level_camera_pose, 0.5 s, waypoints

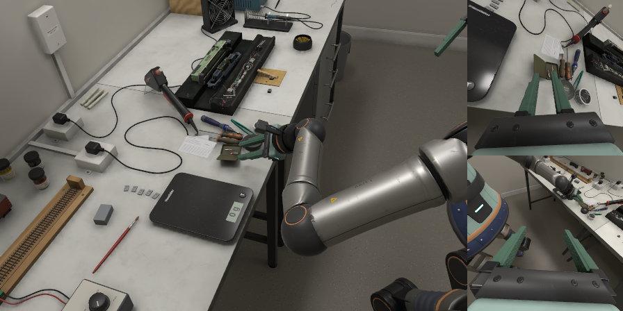R 483 532 863, -70 52 -49, -57 1 82, 80. L -25 744 812, -68 59 44, 14 -49 86, 24. Camera 796, -5 68 73, 100 7 0
R621633466430552451443501582080 L494686453432559544514451586024

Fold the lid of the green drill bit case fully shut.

L494687445435548559511429569024
